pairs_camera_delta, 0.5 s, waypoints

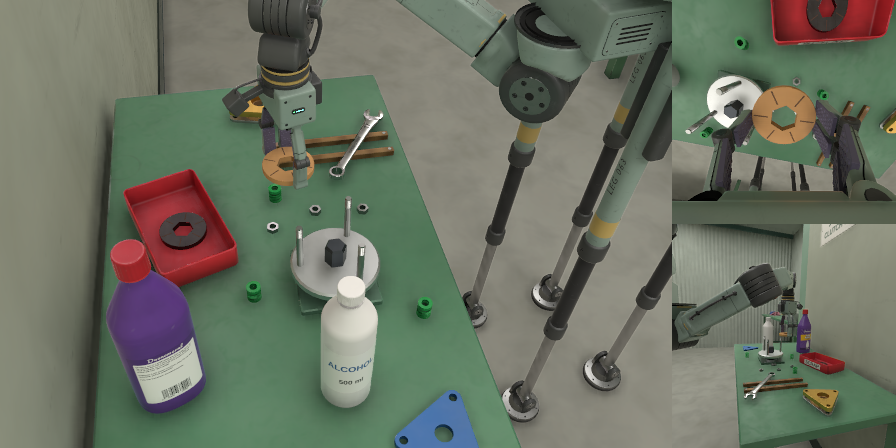R -70 -94 964, -3 68 73, -43 -67 60, 76. Base. Camera 816, 2 -68 -73

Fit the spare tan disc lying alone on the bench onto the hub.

position x=+70 y=+73 z=-39 rotation rx=-0.2 ry=+4.9 rz=+4.3 grip=-6 | base forward=+0 left=+0 turn_left=+0.0
